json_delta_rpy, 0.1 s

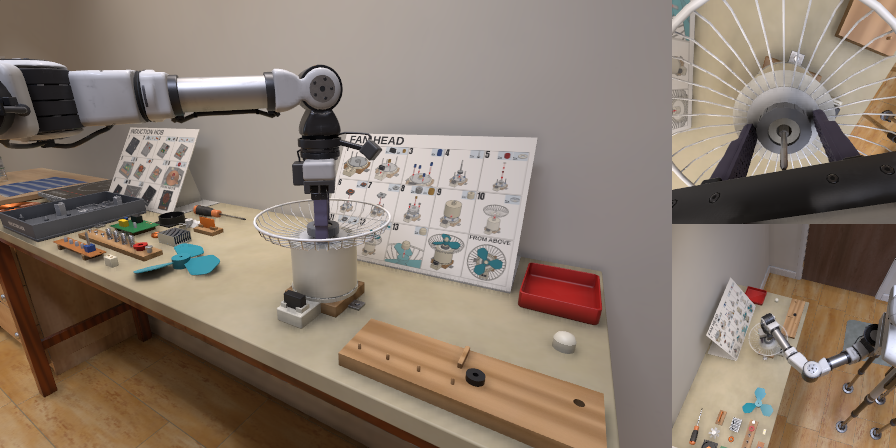R 798 23 936, 0 0 -100, -85 -53 0, 65. Base. Camera 314 -320 1140, 79 52 -32, 54 -84 -3

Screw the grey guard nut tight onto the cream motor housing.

{"arm": {"position": {"x": 0.5, "y": -0.2, "z": -0.3}, "rotation": {"roll": 0.1, "pitch": 0.5, "yaw": 11.2}}}
